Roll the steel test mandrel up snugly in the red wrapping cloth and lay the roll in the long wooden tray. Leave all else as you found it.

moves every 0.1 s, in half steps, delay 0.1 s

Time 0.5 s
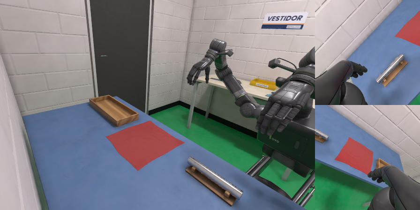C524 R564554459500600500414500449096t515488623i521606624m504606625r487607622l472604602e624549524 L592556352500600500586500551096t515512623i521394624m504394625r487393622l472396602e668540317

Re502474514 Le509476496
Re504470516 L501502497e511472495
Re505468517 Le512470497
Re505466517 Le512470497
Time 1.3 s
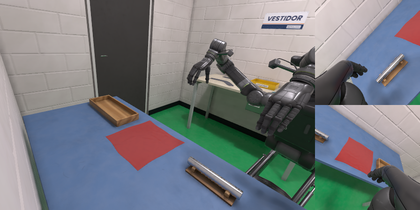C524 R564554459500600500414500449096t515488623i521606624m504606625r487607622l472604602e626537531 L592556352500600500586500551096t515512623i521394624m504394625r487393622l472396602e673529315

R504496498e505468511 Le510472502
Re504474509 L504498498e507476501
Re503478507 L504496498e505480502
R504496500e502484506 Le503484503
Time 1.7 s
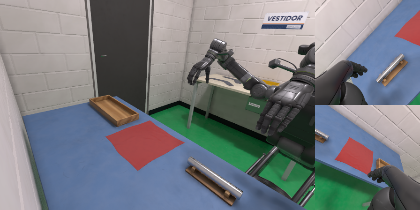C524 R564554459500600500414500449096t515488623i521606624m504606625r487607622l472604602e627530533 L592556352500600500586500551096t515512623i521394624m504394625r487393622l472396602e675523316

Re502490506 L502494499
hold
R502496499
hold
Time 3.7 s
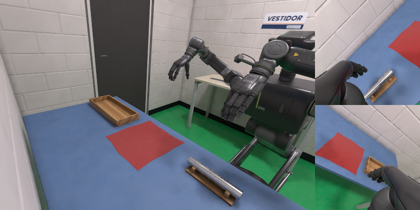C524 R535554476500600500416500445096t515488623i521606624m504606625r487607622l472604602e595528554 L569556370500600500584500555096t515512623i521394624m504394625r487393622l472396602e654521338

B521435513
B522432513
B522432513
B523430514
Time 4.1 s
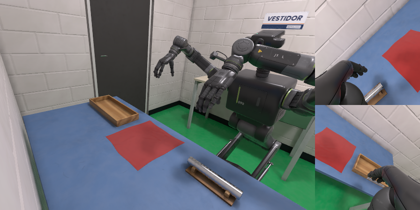C524 R513554488500600500418500442096t515488623i521606624m504606625r487607622l472604602e570528568 L550556384500600500582500558096t515512623i521394624m504394625r487393622l472396602e636521355

B522431514
B522431514
B521434513
B521435513
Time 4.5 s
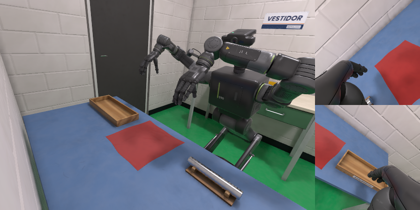C524 R488554501500600500421500439096t515488623i521606624m504606625r487607622l472604602e542527582 L529556397500600500579500561096t515512623i521394624m504394625r487393622l472396602e617521372

B520438512
B520440512
B518444511
B517448510
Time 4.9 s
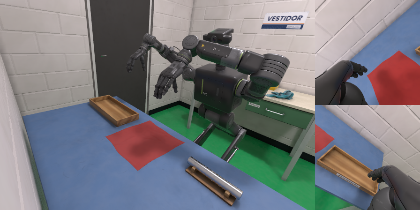C524 R465554511500600500423500436096t515488623i521606624m504606625r487607622l472604602e516527594 L510556409500600500577500564096t515512623i521394624m504394625r487393622l472396602e599521386

B515452509
B513458508
B511463507
B510469506
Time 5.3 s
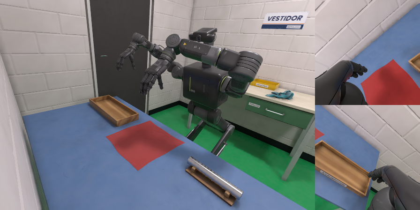C524 R447554518500600500425500434096t515488623i521606624m504606625r487607622l472604602e496527603 L495556418501600500575500566096t515512623i521394624m504394625r487393622l472396602e584521397

B508475505
B506482504
B504488503
hold
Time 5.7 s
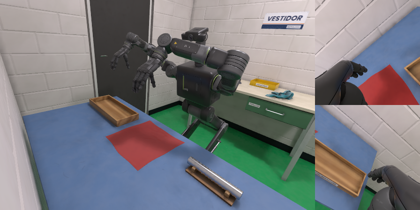C524 R437554522500600500426500433096t515488623i521606624m504606625r487607622l472604602e485527607 L487556422500600500574500567096t515512623i521394624m504394625r487393622l472396602e576521403

hold
hold
hold
hold
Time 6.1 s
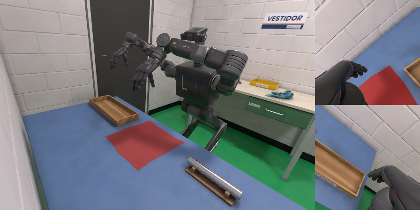C524 R437554522500600500426500433096t515488623i521606624m504606625r487607622l472604602e484527608 L487555422500600500574500567096t515512623i521394624m504394625r487393622l472396602e576521404

R497538497491502510500t500502501i500498501m500498500r500498500l500499501 L529514471t500498501i500502501m500502500r500502500l500501501
R495574489482502520500t500507501i500493501m500492500r500492500l500495503 L557528440498500501500t500493501i500507501m500508500r500508500l500505503
R502578480481502521500t500511501i500489501m500488500r500488500l500492504e473634524 L565532432499498503500t500489501i500511501m500512500r500512500l500508504
R505556476485500517500t500512500i500487500m500488500r500488500l501492504 L550524449t500493500m500512500r500511500l500508504
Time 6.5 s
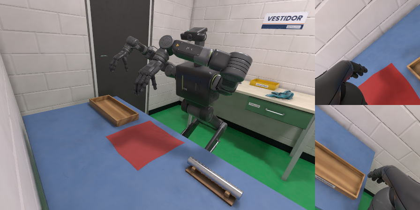C524 R435561521494600495425492434096t515491624i521602625m504603625r487604622l472603603e482538611 L491558417500600500574500567096t515509624i521398625m504397625r488396622l472397603e581523400

R506544482489500515500t500512500i500489500m500488500r500488500l501492504e515516515 L538518461t500495500i500504500m500505500r500505500l500502501
R505546485490500513500t500512500i500489500m500488500r500488500l500492503 L537516463t500497500r500503500l500502501
R511554478488498513500t500514500i500488500m500488500r500488500l500491502 L546522453498500501500t500487501i500506501m500503500l501502501e553516482
R522568459488494513500t500512500i500488500m500488500r500489500l500489501 L562532435t500497500i500501500m500501500
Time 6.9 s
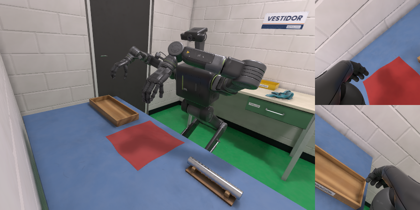C524 R435572517483597485427477436066t515506624i521587626m504587625r488587622l472592608e483547614 L499563407499600499574501567079t515500624i521406626m504407625r488406622l472403606e591528394

R541568438490490513500t500507500i500497500m500498500r500495500 L573538420499498503500t500491500i500504500m500503500
R555554423494486507500t500499500i500499500m500499500l500499500 L578542416t500505499i500499499m500499500
R562532418501484502500t500502500i500498500m500497500r500498500l500497500 L576540417498498501500t500504500e592542488
R566518419507482497500t501509499i500492499m500495499l500496500e420642401 L577540419m500499500e589540496
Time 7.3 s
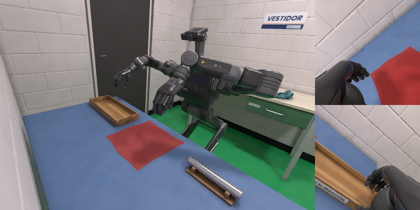C524 R442585505477595478433468433047t515517624i521578626m504580625r488578622l472582609e478554611 L512570393498600498573503568068t515493624i521410626m504409625r488408622l473406607e608535390

R572508416508480494500t500501500i500498500m500498500l500499500e426630373 L579538418498498501500e590540502
R572504416510480494500t500505500i500497500m500498500l500499500e437594364 L577540419499498503500e585542506
R573504414510480494500t499497500i500503500m500500501l500499500e448566359 L579540418e580540510
R571504415512480493500 L577540419498500501500e575538514
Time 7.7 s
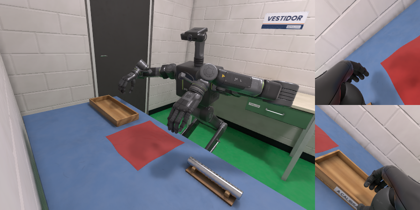C524 R455588488483596480442474423039t515520624i521574625m504576625r488576622l472580609e463579588 L527579376497600497573504569075t515498625i521408625m504408625r488408622l473406607e625544389

R573506416511480491500t500497500i500502500 L579540418498500501500e565534516
R572504416510482492500 L575538419496498502500e560530519
R572506416510482494500 L577540419e556528520
R570504417510480494500 L577540419497498503500
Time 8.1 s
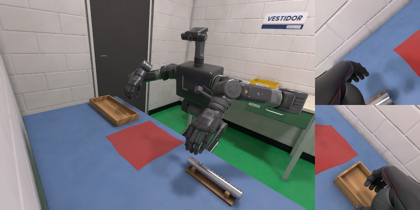C524 R470590471491599486451483414042t515518624i521575625m504575626r488576622l472578609e456586561 L542587359496600496572505569075t515498625i521408625m504408625r488408622l473406607e639551393

R556502436507484495500 L561530438
R530500468503492497500 L533514469
hold
hold
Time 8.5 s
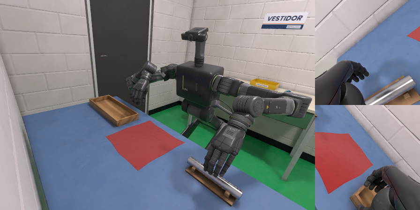C524 R481591458495599491460490409042t515518624i521575625m504575626r488576622l472578609e457586542 L554594346495600496572507569075t515498625i521408625m504408625r488408622l473406607e647555396

hold
hold
hold
hold
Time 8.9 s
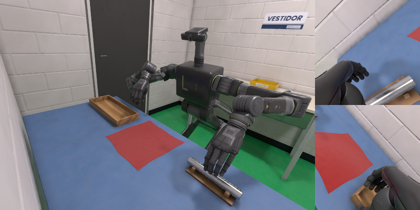C524 R480591458495599491460489409042t515518624i521575625m504575626r488576622l472578609e457586542 L554594346495600495572507569075t515498625i521408625m504408625r488408622l473406607e646555396

R502496504 L500496504
hold
hold
L501496502
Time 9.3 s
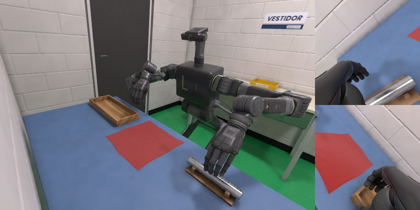C524 R481590458495599491460489409042t515518624i521575625m504575626r488576622l472578609e457586542 L554594346495600495572507569075t515498625i521408625m504408625r488408622l473406607e646555396

hold
L501502502t500498500i500504500m500503500r500503500l500502501
L503528503500502500500t500496500i500506500m500505500r500505500l500504502
L507558501t500496500i500506500m500505500r500505500
L507566501500502500500t500496500i500506500m500505500r500505500l500504501
L503554501500502500500t500496500i500506500m500505500r500505500l500506500
